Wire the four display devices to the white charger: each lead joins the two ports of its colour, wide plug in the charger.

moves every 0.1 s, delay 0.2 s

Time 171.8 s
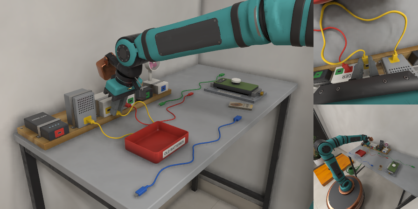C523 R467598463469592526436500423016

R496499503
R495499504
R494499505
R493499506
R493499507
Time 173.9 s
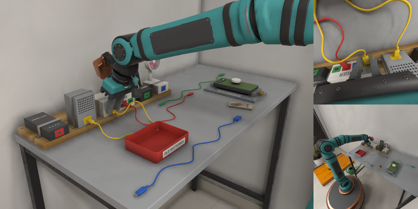C523 R464598466469592525436500423023

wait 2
R503491497
R507483497500501500503
R515477503501504501500
R525478512502509502500
R535484526503517503500
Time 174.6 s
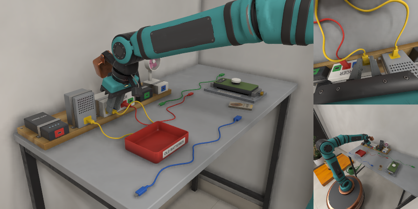C523 R465596465469592525436500423026

R543490537504525503500
R549494546505531504500
R551497550506535503500
R553499552507536503500
R553499553508536502500
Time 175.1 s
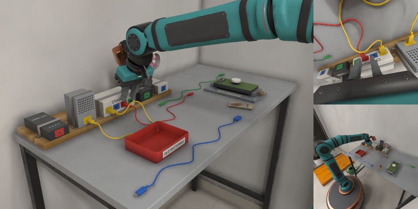C523 R480591478475589537417500444026

R554501553508536502500
R554501552508536501500
R555502552508536500500
R555502551508536499500
R555503551509536498500
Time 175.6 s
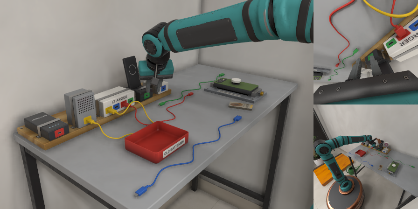C523 R498591497492585552401499486026

R554504550508536497500
R551505547508535497500
R547506543507532497500
R542507537506528497500
R536509531505523497500
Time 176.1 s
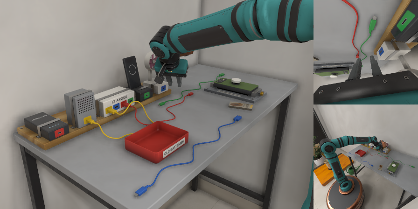C523 R522593519524579557408500538026

R527511523503517497500
R519513515502510498500
R511510508
R505505503501502499500
hold
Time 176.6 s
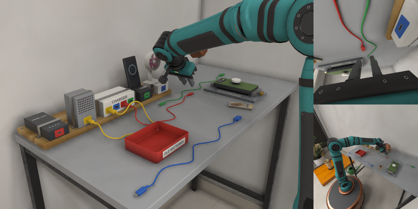C523 R534598530540575552421500561026

R500500499
hold
hold
hold
hold
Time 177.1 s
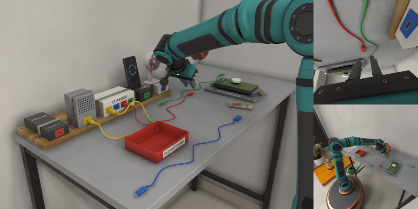C523 R534599530542574552422500562026

hold
R500498498
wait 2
R500509497500501500500
R500519497
R500524497
R500522498500501500500
R500514498
hold
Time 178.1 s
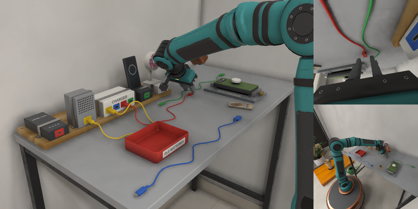C523 R534605530542574552422500563026

hold
R501499498500500500474
hold
hold
hold
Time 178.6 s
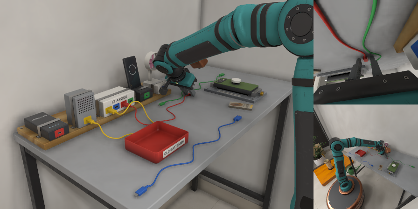C523 R534607530542574552422500563012

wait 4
R500488498500499500500
R497477495500497500500
R487464484500492500500
R475458470500485500500
R463459455501479500500
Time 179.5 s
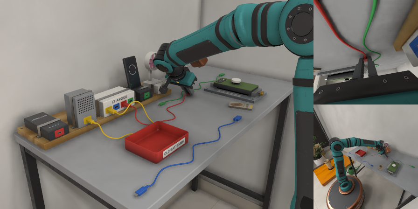C523 R534604529542574552421500562012

R454464444501475501500
R448471437500474501500
R444477433500473501500
R443481431500472500500
R442484431500472501500
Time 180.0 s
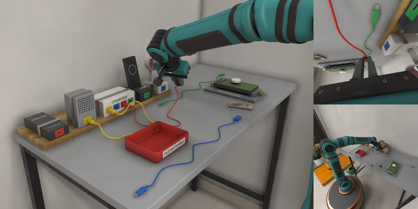C523 R518589510525574563407500536012

R442486430499472501500
R441488430499472501500
R441490429499472500500
R440492429500472501500
R439494429499472501500
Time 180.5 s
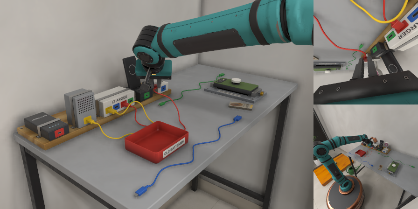C523 R494584483500574567400501499012

R439496429499472501500
R439499429499472501500
R438501429499472501500
R437505430500472500500
R437508432499472500500
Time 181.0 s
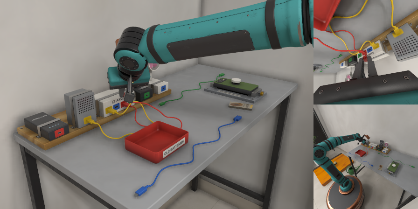C523 R470582455475574562408501462012

R438515438499473501500
R443522447499475501500
R452530463499479501500
R462535478500483501500
R473534491499489501500
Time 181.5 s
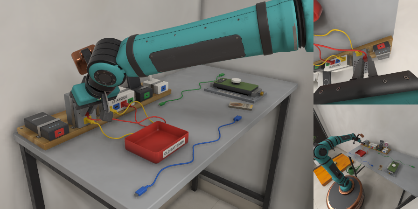C523 R446587430454574549427501431012

R482529499
R491519502
R496509502500499500500
hold
hold
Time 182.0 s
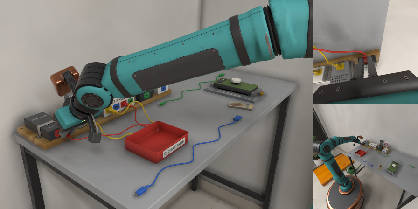C523 R436599427448574543436500423012

hold
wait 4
R502499501
hold
hold
hold
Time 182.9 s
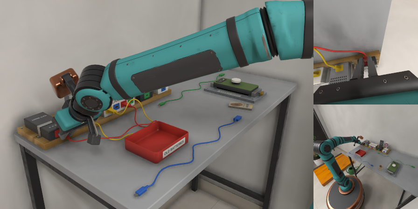C523 R436600427448574543437500423012

hold
R500499501
R499499503
R497499504
R497499504
R496499503
R497498503
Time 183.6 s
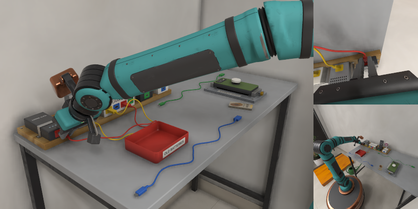C523 R436600428448574543437500423012

R496499504
R495499505
R493499507
R492499508
hold
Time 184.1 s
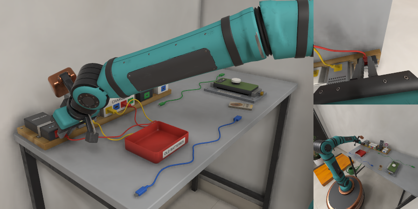C523 R434600429449575542437500423012

hold
hold
R500499502
R503499499
hold
R503499499
